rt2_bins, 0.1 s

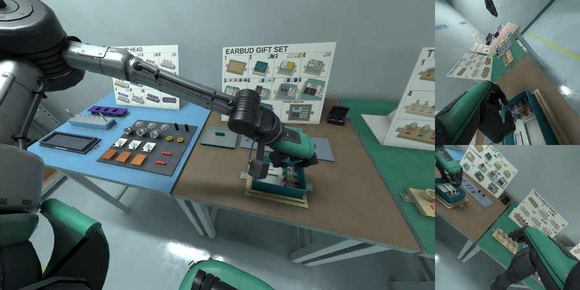R 302 -422 235, 0 0 -100, 98 21 0, 96, tips 15 -12 123, 21 106 124, 4 106 125, -13 107 122, -28 104 102. L 441 -43 91, 19 -9 -98, -24 96 -13, 5, tips 18 -32 106, 18 -62 108, 7 -43 74, -10 -40 66, -21 -39 59. Base. Camera 171 32 423, 62 30 -72, 36 -93 -8

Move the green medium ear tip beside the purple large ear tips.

0 128 128 128 128 128 128 0 128 128 128 128 128 128 128 128 128 128 128 128 128 128 128 129 129 129 131 120 118 241 128 128 128 128 128 128 128 128 128 128 128 128 128 128 128 128 128 128
